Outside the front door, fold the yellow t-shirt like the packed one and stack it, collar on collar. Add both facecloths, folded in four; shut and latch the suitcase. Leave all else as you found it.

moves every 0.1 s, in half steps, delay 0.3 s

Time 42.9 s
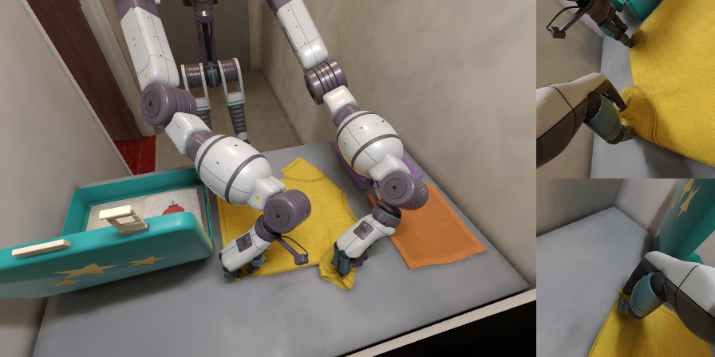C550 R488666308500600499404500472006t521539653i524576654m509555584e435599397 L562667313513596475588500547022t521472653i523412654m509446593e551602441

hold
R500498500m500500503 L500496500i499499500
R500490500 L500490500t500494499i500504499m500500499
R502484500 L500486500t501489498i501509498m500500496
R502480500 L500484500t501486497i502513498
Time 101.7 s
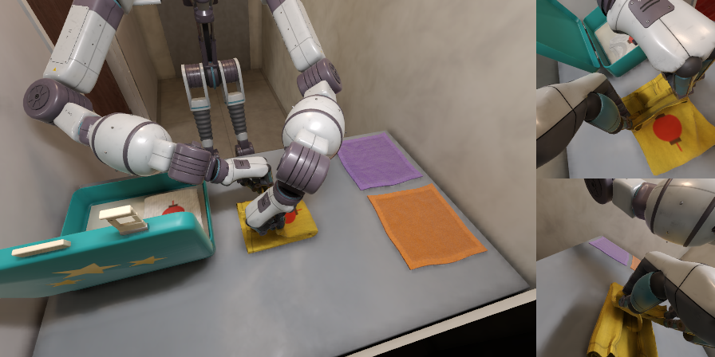C550 R500647365530595510592469524000t522546654i526564655m509556579e359599397 L508648333530595509592469524000t521453654i525435655m509444579e544600436

R476528494502500498500 L476528494500500498500
R478528494 L476530494500500498500
R478528494500500498500 L478528494
R480526495 L482526495
R484522497 L484522495
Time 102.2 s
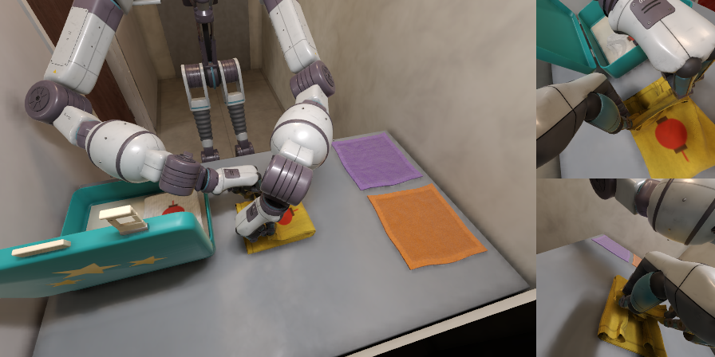C550 R493654363532594511591466524000t522546654i526564655m509556579e355603401 L501656331532594511591466524000t521453654i525435655m509444579e537601433

R488518497 L486516497
R492512499
L500504500
hold
hold
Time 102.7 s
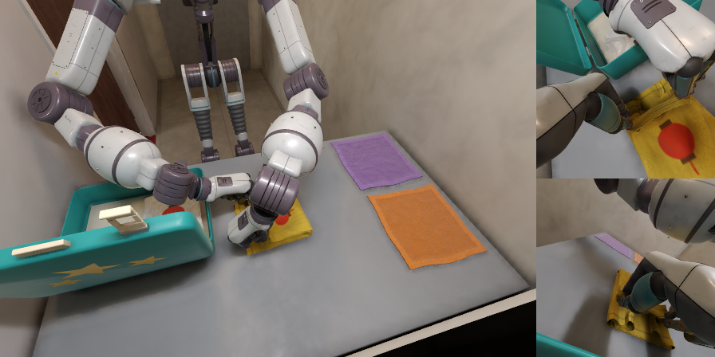C550 R489660362533594511591465524000t522546654i526564655m509556579e353605404 L497662330533594511591466524000t521453654i525435655m509444579e534602432

R500500500498500506500e499484488 L498498500498500506500t503472489i505528488
R498498500495500512500t501517494i502485494m500499503 L498496498495500510500t502482493i503517493m500501503
R498496498495500514500t500499498i499504499m500500507 L500498498495500512500t501500498i500497499m500502509
R498498500497500514500t500487500i497518501m500497510 L498498500497500514500t500514499i498483499m500501509
R496498500497500514500t500484500i497520500m500499510 L496498502497500514500t500516499i498480499m500500508
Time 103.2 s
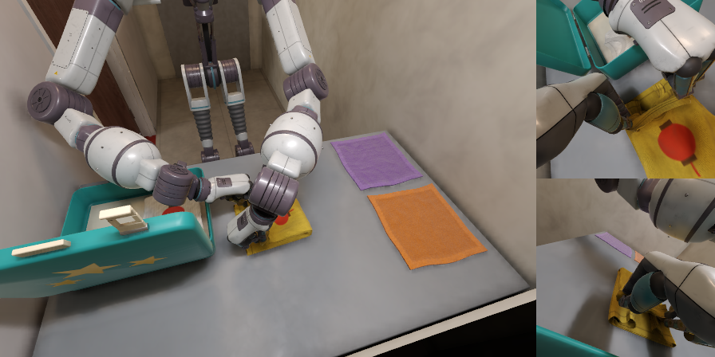C550 R488660362531595509592468524000t522546654i526564655m509556579e353602402 L497662330530595510592468524000t522453654i525435655m509444579e535603433

R496496500495500514500t500485501i498519500m499500507 L496498500495500514500t500516500i498482500m500500507
R498496500495500514500t500493500i499507499 L496500500495500514500t500507500i499493500m500500503
R498498500497500514500t500499500m500501502 L498498500495500514500t500501500m500500503
R498496500497500514500i500499500 L498498500495500514500
R498498500495500514500i500499500m500500501 L498500500495500514500
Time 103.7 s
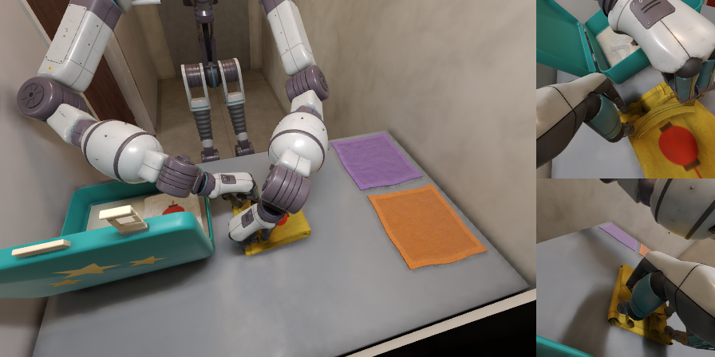C550 R487660361518598506595481525017t521532653i523585655m509554591e354598398 L495661329518598506595481525018t522468653i523415654m509446591e536606436

R498496500495500514500 L498500500495500514500
R498498500495500514500 L498498498495502512500
L498500500497500508500
R500500500500500504500 L500500500500500504500
hold
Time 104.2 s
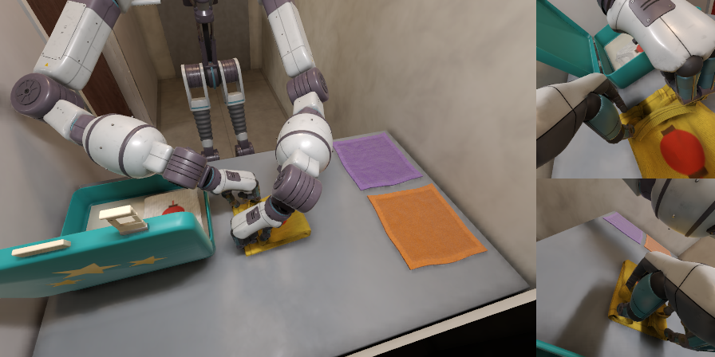C550 R486659361507600502596493525017t521532653i523585655m509554593e356594395 L495661329507600502596493526018t522468653i523415654m509446593e537608439

hold
hold
R500500500
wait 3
R500498498498500506500 L498498500498500504500
R498498496495500514500 L496498502497500510500
R500496496493500520500 L494500502497500514500
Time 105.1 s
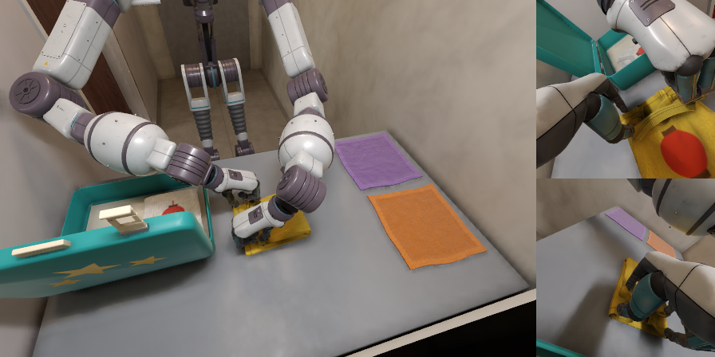C550 R486659361503600501597497525017t521532653i523585655m508554593e357593393 L494661329503600501597496525017t522468653i523415654m509446593e537609439

R498496494492500522500 L494500502495500516500
R496496494492500525500e530472474 L492498501493500520500
R493498491492500527500 L492500501493500520500
R493498491492500523500 L488500499495500516500
R489498491495500518500 L486498499497500512500
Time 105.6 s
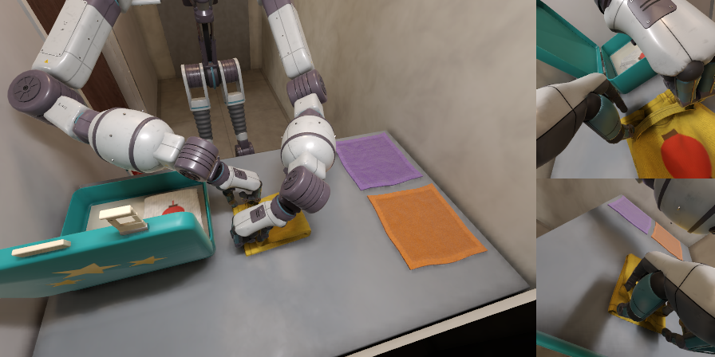C550 R485659360490599497596510525017t521532653i523585655m508554593e361590390 L493660329494600498597506525017t522468653i523415654m509446593e537611442

R485496491495500514500 L482500499497500508500
R485496491495500510500 L482500499498500506500
R484498493497500508500 L482500499498500506500
R486500493497500508500 L486500497
R486500495497500508500 L486500497500500504500
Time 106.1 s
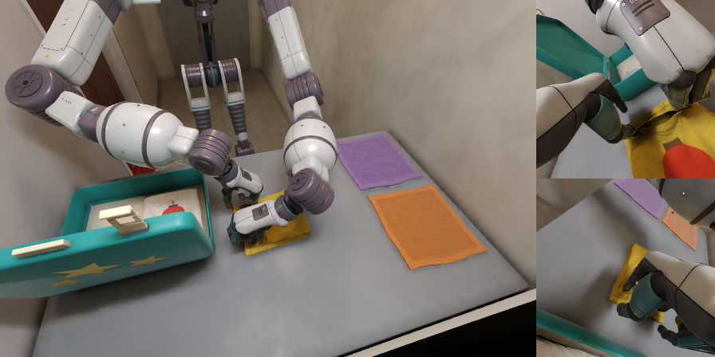C550 R481658357472595491592530524017t521532653i523585655m508554593e367585385 L489660329481598494595520525017t522468653i523415654m509446593e535614444

R488498495498500506500 L488498497
R494500498500500504500 L492500499500500502500
R498500500
hold
hold
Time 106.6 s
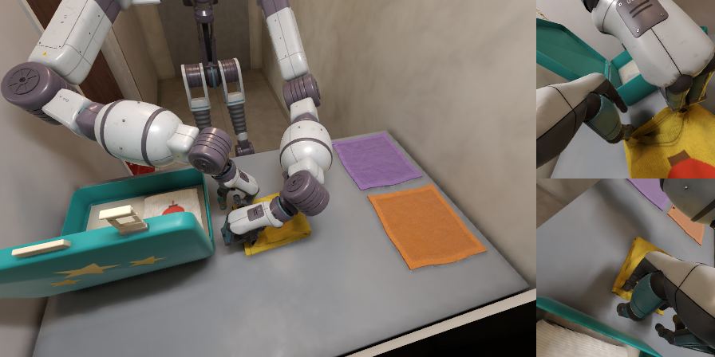C550 R477657355465593488590537523017t521532653i523585655m508554593e367583384 L485660328478597493594524525017t522468653i523415654m509446593e533615444

hold
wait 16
R500494500498506496500t500496500i499503500 L500496500500500498500t499505500i499496500
R500486500496514494500t500493500i499506500 L500490500t500507500i499494500
R500480502497518492500i499506500 L500486500500500496500
R500482502495518492500 L500486500502500494500
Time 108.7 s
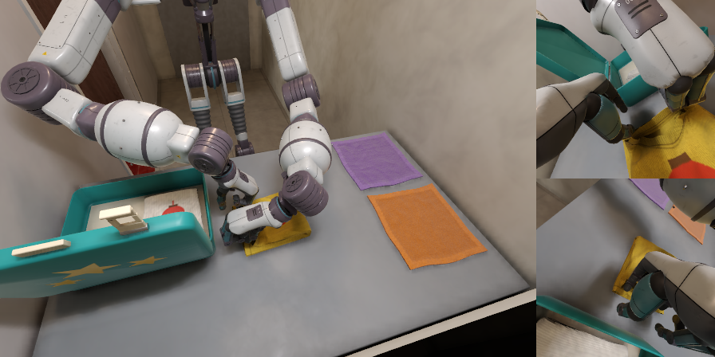C550 R477657356465593489591536521018t521531653i523585655m508554593e366583385 L484660328478597493594523525018t522469653i523414654m509446593e533615444

R500484502495520492500 L500486500
R500486502495522490500 L500488500502500496500
R502490502497524490500e473500508 L502490500500498494500
R502492504497526490500 L502490498500498494500
R504492504495530490500 L502492500502500494500
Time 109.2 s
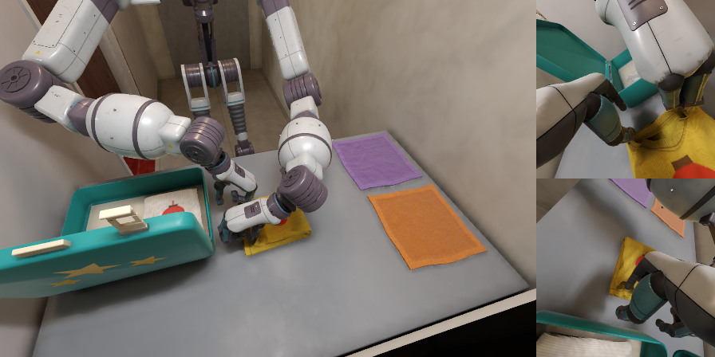C550 R477652356471595490596529503027t521525653i522591655m508555593e360583387 L485656328481598494595520525027t522475653i522409654m509446593e534614443

R504494504495532490500 L502494500
R504496506497532490500 L502496500502500496500
R506496506497534490500 L504498500502500494500
R507494509495534490500 L504496498500500494500
R505496508495534490500 L506498498500500496500
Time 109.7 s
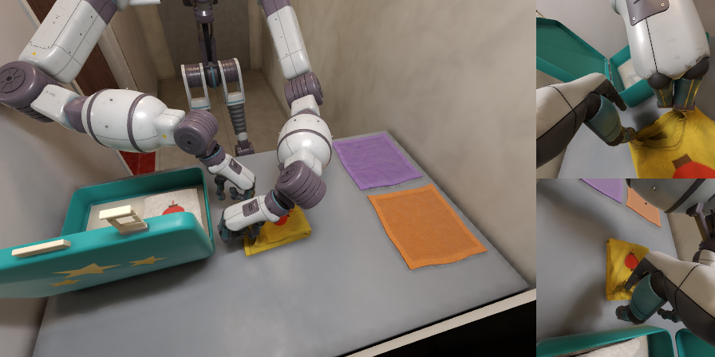C550 R478651357478597494595520475027t521525653i522591655m508555593e355586390 L485654328486599496595515526027t522475653i522409654m509446593e535613442

R506498506495534490500 L506498500502500496500
R508498507495534490500 L506498500502500494500
R508500507497534490500e501522514 L506498500
R508500505497534490500 L506498500502500496500
R506502502497534492500 L508498501502500496500
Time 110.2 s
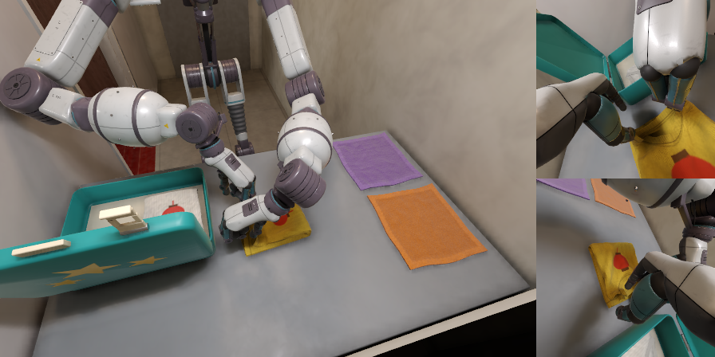C550 R480650359485599496585511448027t521525653i522591655m508555593e353591394 L487654328490599497596510526027t522475653i522409654m509446593e535612441

R508502505498534494500 L508500501500500494500
R508504503498534496500 L510500499500500494500
R506506502498534496500 L508498499502500496500
R506508502500532496500 L508498501502500496500
R506508502500530494500e520522507 L508500501
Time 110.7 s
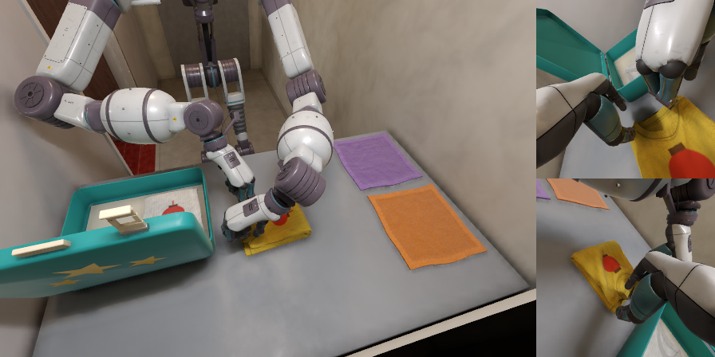C550 R482650360493600498564503423027t521525653i522591655m508555593e354598398 L489653328495600498596506526027t522475653i522409654m509446593e536610440

R504508502498528496500 L508498501500500496500
R504508502498528496500 L508500501502500496500
R506508502500526496500 L506498498502500496500
R504510502500522496500 L506500500
R504504500498514498500 L504502500500500498500
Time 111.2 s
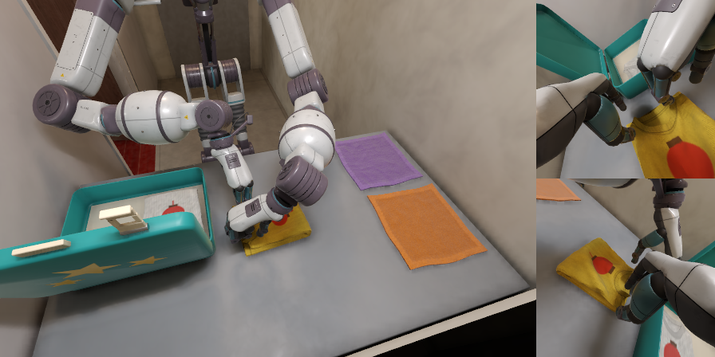C550 R484652361498600500537500407027t521525653i522591655m508555593e360606401 L491653328498600499597502526027t522475653i522409654m509446593e538609439

hold
hold
hold
R500508498 L500508500500498498500
R500514496498498500500 L502514498
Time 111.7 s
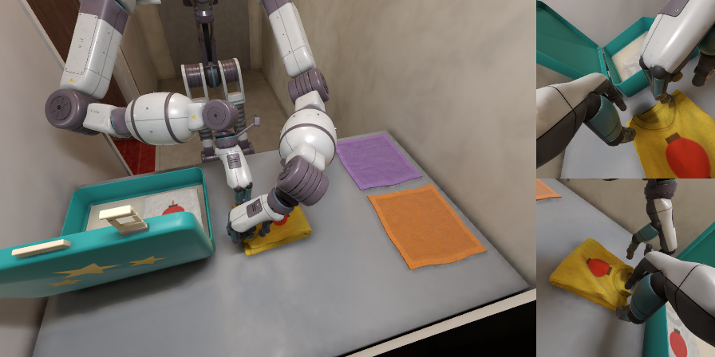C550 R485653361500600500526500404027t521525653i522591655m508555593e363609403 L492653328500600500597500526027t522475653i522409654m509446593e538608439

R502522498496496500500 L502522498500496496500
R502522498496494498500 L502524496500494496500
R502526498496494498500 L502528498502494496500
R502526496496494498500e492500503 L502530498502494494500
R502528498 L502530498
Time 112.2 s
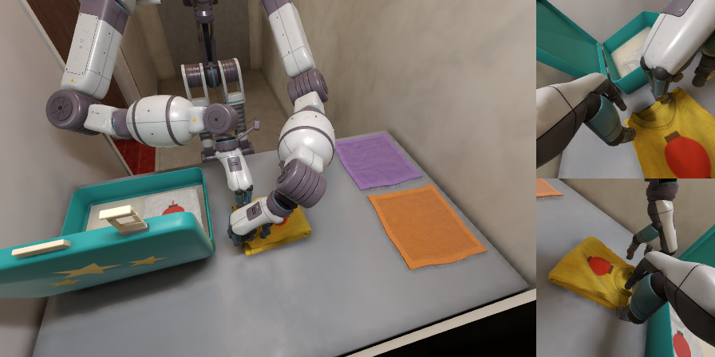C550 R485656361500600498528498404027t521525653i522591655m508555593e363610403 L493657328502600500596498529027t522475653i522409654m509446593e537609439

R500524498498500500500 L502528498
R500522500 L502522500
R500516500 L502518500
R500510500
hold
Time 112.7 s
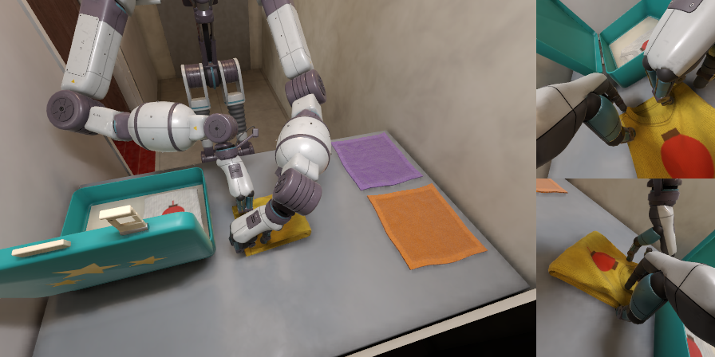C550 R486663360501600495531495405027t521525653i522591655m508555593e362611405 L493664327505600502595495532027t522475653i522409654m509446593e536610439

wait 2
L500502500t500501501
hold
R500504500 L500502500
R500506500 L500504500
R500506500 Lt499500500
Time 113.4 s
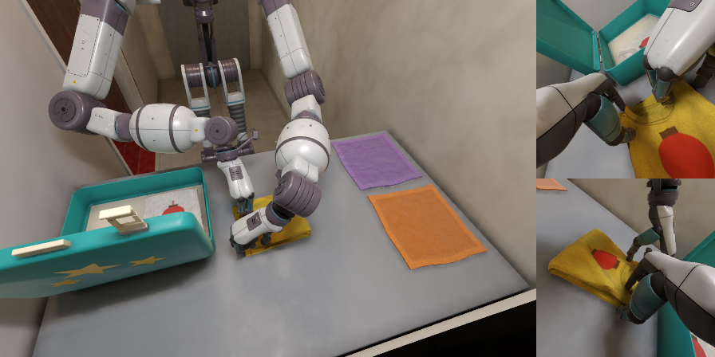C550 R486665360501600495531495405027t521525653i522591655m508555593e362612406 L494666328505600502595495532028t522475653i522409654m509446593e535610440

R500506500 L500504500
L500504498
hold
R500506498 L502504498
L502506500
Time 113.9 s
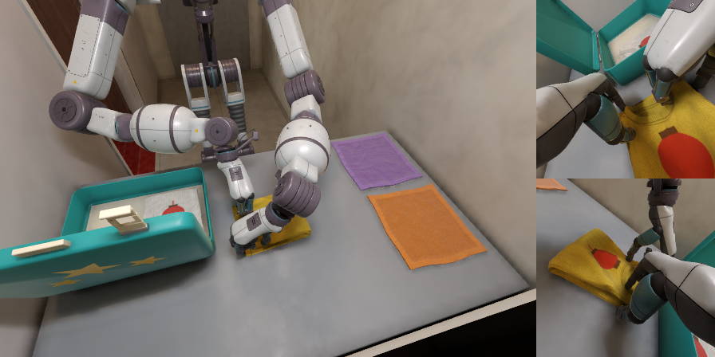C550 R486666360501600495531495405027t521525653i522591655m508555593e362612406 L494667328505600502595495532027t521475654i522409654m509446593e535610440

R500506500
hold
hold
Lt500501499
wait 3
Lt501502500
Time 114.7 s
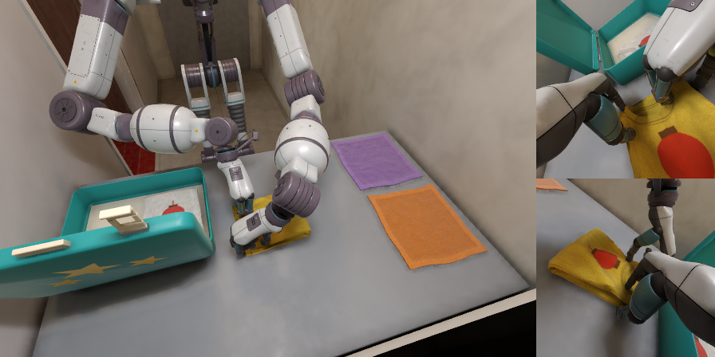C550 R486666360501600495531494405027t521525653i522591655m508555593e362612406 L494667328505600502595494532027t521475653i522409654m509446593e535610440

Lt500498501i500503500m500500499
Lt501494500i501506499m500500496
Lt501492500i501507499
Lm500500496
Lt500496499i500502500m500500496
Lt500498500m500500496
Li500499501m500500496
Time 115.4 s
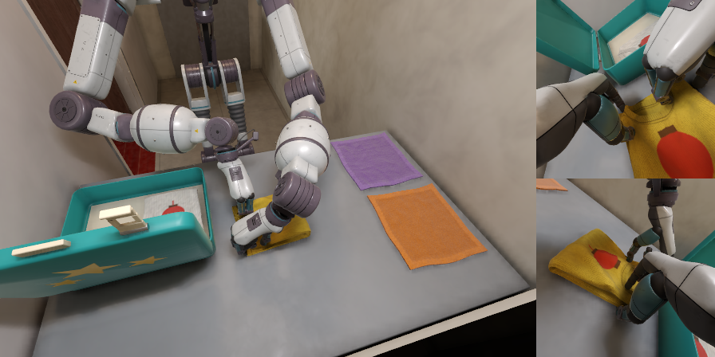C550 R486666360501600495531494405027t521525653i522591655m508555593e362612406 L494667328505600502595494532020t522471653i523415654m509446589e535610440

Lt500500501m500500499
Lm500500502
Lm500500504
R500506498t500505500i500497500 Lt500493499i500506499
R500506496t500506500i500495500 L504506500t501485497i502514497m499500500
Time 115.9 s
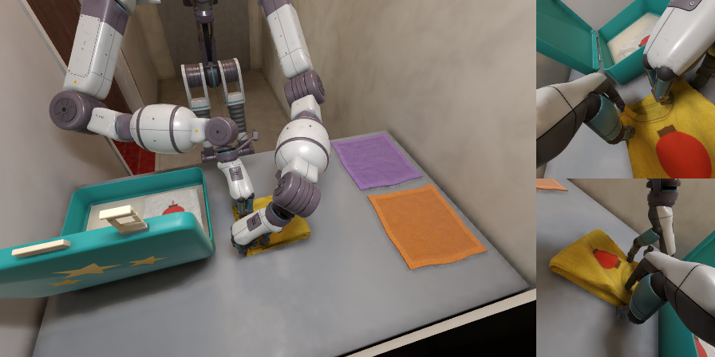C550 R486666360501600495531494405027t521525653i522591655m508555593e362612406 L494667328505600502595494532020t522471653i523415654m509446585e535610440

R500506494 L506506500t502476494i503522494m500500497
R502506494t500505500i500495500 L506506500t502477494i503520494m500500496
R502506494t500504500i500495500 L504506500t501483495i502514496m500500496
R500508494t500504500i500495500 L506504500t501487496i502511497m500500496
R502508494t500504500i501495500 L506506502t501486495i502512496m500500496
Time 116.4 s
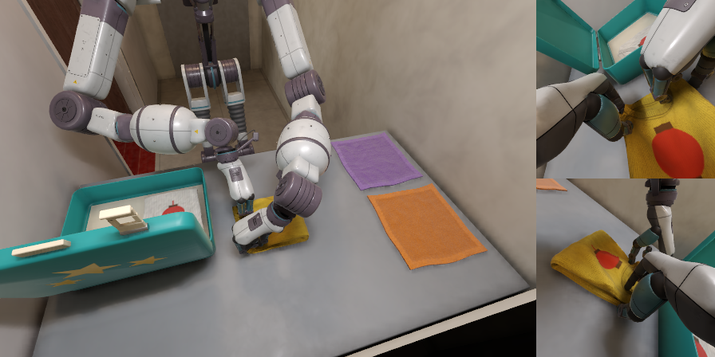C550 R486666359501600495531494405019t521531653i522587655m508554593e362612406 L495667328505600502595494531000t523455650i525431651m509446585e535611440

R502506496t500504500i501495500 L508506503t501485495i502513495
R502508496t500504500i501495500 L508506501t501484495i502514495m500499498
R502508494t500504500 L508506501t502484495m500499498
R502508494t500505500i500495500 L508508501t502484495i503515495
R502508494i500496500 L508508503t502483494i503516494
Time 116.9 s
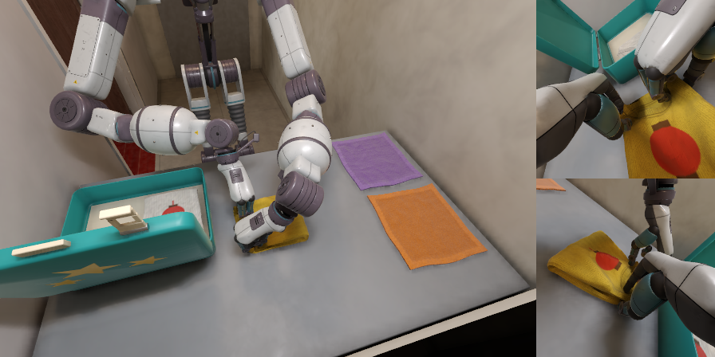C550 R486665357501600495531494405012t521536653i523582655m508554593e362612406 L496667328505600501595495531000t522454650i525431652m509445580e536611440

R502506494t500505500i501496500 L508506503i503517494
R502508496t500505500i501495500 L510508503
R502508496t500505500 L508508501t502483494
R504508494t500505499i501496500 L508508501t502482494i503518493
R504508496t500506499i501495500 L506508500
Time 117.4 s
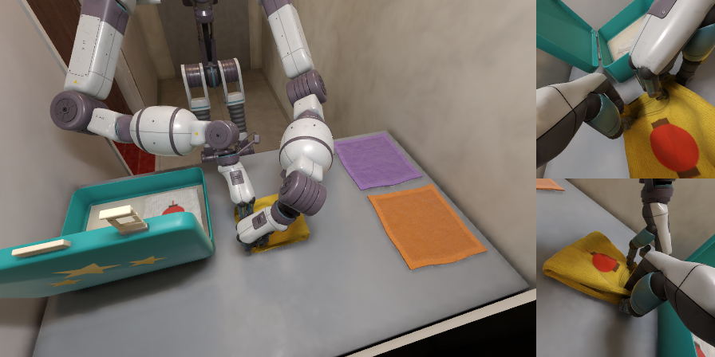C550 R487665356501600495531495405002t522542654i524575655m508554593e363612405 L497667329505600501595495532000t522453651i525431653m509444579e537611441

R502506498
Rt500505500i500495500 L504508500
Rt500506498i500494498 Lt501481493
Rt501517495i502484495m500500497
Rt503526490i505475490m500499496 L502506500
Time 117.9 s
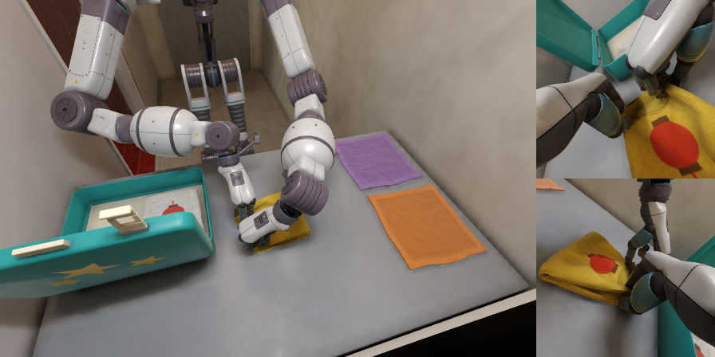C550 R487665355501600495531495405000t522545654i524571656m508554593e364612405 L498667329505600501595495532000t522453651i526431653m509444579e538611441

Rt503528489i505473489 Li502519492
Rt502527490m500500496
R502510502i496476489m500500496 Lt502481493
Rm500500496
Rm500500496
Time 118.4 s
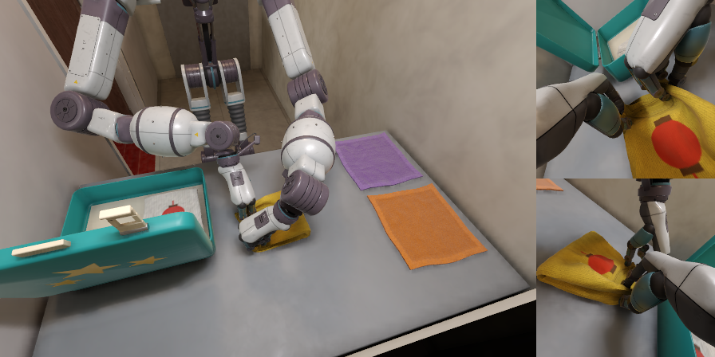C550 R487665355501600495531495405000t521548653i530569656m508554589e364612405 L498667329505600501595495532000t522453651i525431653m509445578e538611441

Rm500500496
Rm500500496
Rm500500496
R500504500m500501497 L502502500500500502500
R500494502500500504500 L504494500500500504500
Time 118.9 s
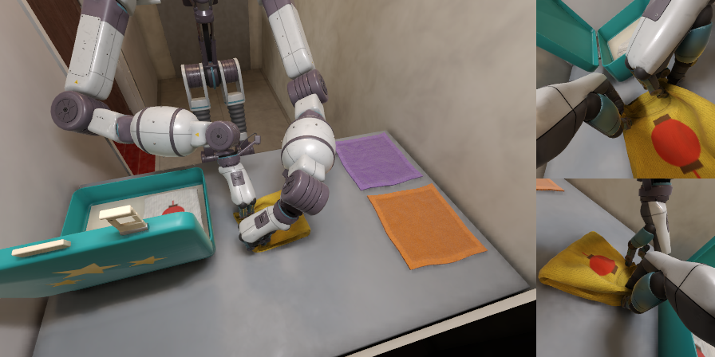C550 R487665355502600495531495405000t517548653i524569655m508554583e364612405 L498667329505600501595495532000t522453652i525431653m509445578e538611442

R504484502500500506500m500502499 L506484500498500506500
R506472502497500508500 L506474502497500508500
R508464505497500510500 L506468504497500508500
R508462507497500510500 L508464507497500510500
R510462507497500512500e524482480 L508462507497500512500
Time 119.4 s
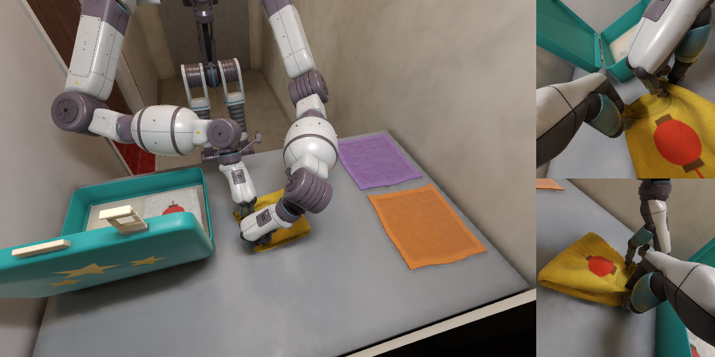C550 R488662355498600494531495405000t517548653i524569655m508556579e366611403 L499663329501600500595499532000t522453652i525431653m509445578e540612443

R510460505497498512500e528480476 L510462507497500512500
R512458505497498514500e530482476 L510460505497500514500
R510464507497498514500 L512466507497498514500
R510462505495498514500 L510466507495498514500
R508466505495496514500 L510466507495498514500
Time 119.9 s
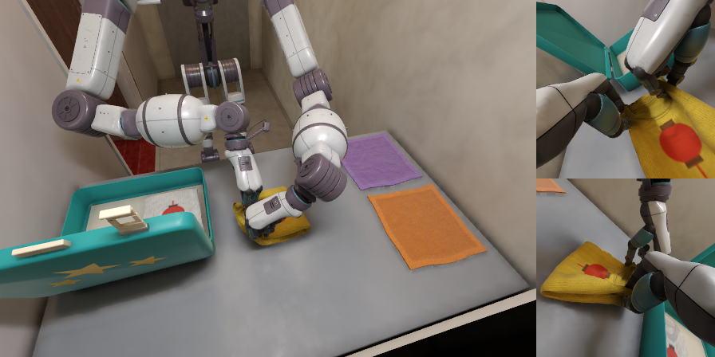C550 R489651356488599491532495406000t517548653i524569655m508556579e372607398 L501652331491600497594509532000t522452651i525431653m509445578e543612446

R508472507497496512500 L510472507497496512500
R506476504497498512500 L508478507497496510500
R506482502497498508500 L506486504497498508500
hold
hold
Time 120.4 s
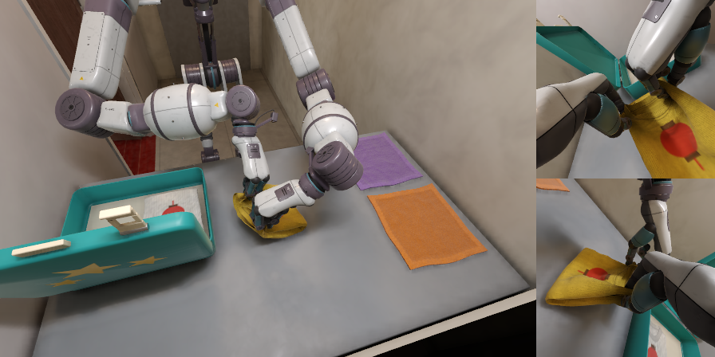C550 R491642357478597487535495407000t517548653i524569655m508556579e378604395 L503644332481598493592520534000t522452651i525430653m509445578e546614449

hold
hold
hold
hold
R502484504498498504500 L502486504500498504500
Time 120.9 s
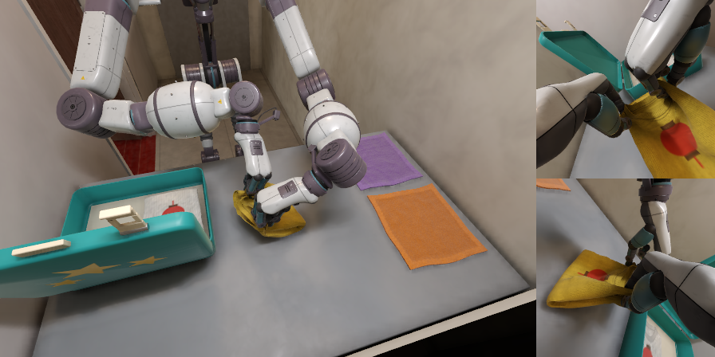C550 R491641358476596486536495407000t517548653i524569655m508556579e380603393 L503643332479597492591523534000t522452651i525430653m509445578e546614450

R502466506495494508500e509478485 L505468510497494508500
R501454508495492510500e512470479 L509458513495492510500
R499454510495490512500 L509456515495490512500
R499452510495486514500 L507454515495486514500
R497446508495484514500 L509446515495484514500
R497442508495484512500 L509446517495484512500
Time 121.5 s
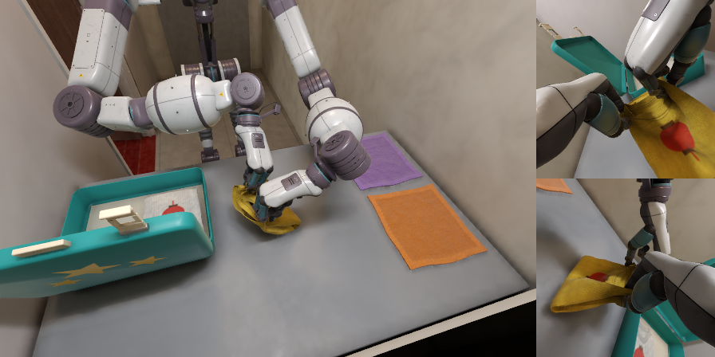C550 R491633359471594482540495409000t517548653i525569655m508556579e382598390 L505636334474596488588528537000t521452651i525430653m509445578e548617454

R495440510495484512500e500460478 L507442519493484512500
R491440507495482510500e492458477 L505442518493482510500
R490438505495480508500e485460481 L505440516495480508500
R490444505497480508500e483466485 L503446518495480508500
R490444501498482506500e483464487 L503446516495482508500
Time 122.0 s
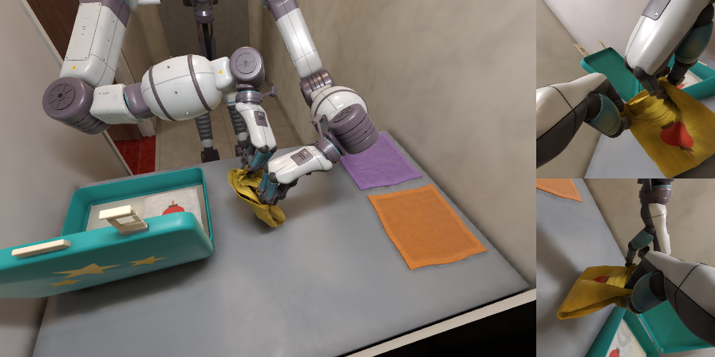C550 R490618361464589471554495416000t517548653i525569655m508556579e382588384 L506621338466592479578540548000t521452651i525430653m509445578e551621463

R490450501498482504500e479468488 L503452516498482506500
R492456501498482502500e479472490 L503456512498484504500
R492462501498486502500 L501464510498486502500i504520492
R494468502500488502500 L501470508498488502500
R498482500 L502482506498492500500
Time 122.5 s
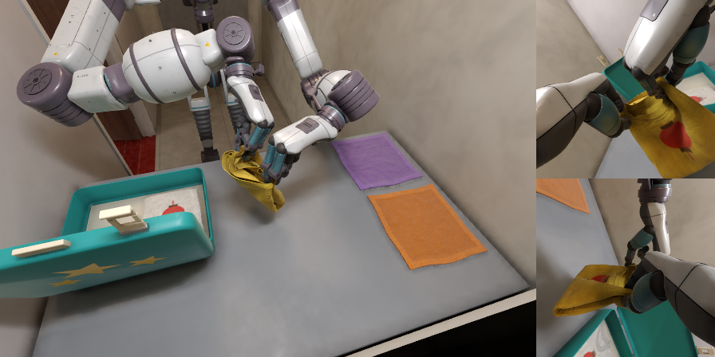C550 R488603361466586462569495428000t518548653i525569655m508556579e377580381 L508606342466589470566546560000t520452651i525430653m509445578e553624468

Li502520492
hold
hold
Lt504481493i504520492
hold
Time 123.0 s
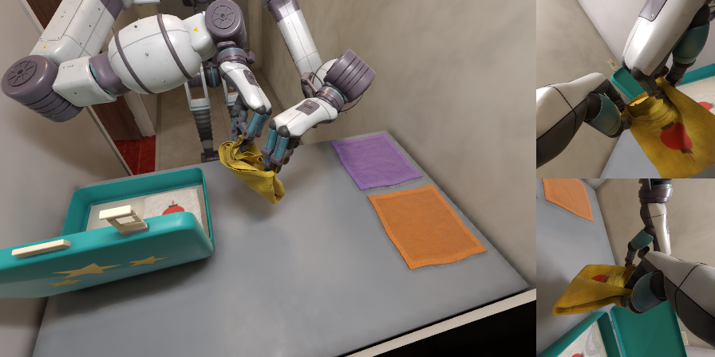C550 R487598361468585459574496433000t518548653i525569655m508556579e375577380 L508601344468588466561547564000t521452651i526431654m509445578e553625470

B500501499
Li502521491 B500504495
B499509489
B499515482
R502500502 B498520476
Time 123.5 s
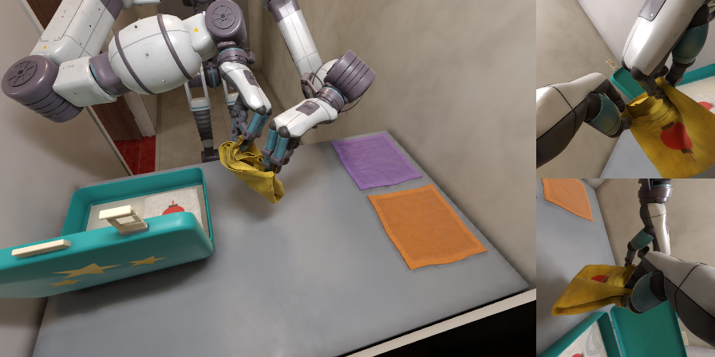C550 R486598361468586459573496432000t518548653i525569655m508556579e375577381 L508601343468588466561547564000t521452651i527431654m509445578e553625469

B498524470
B498528466
B498531462
B498534458
B498536456
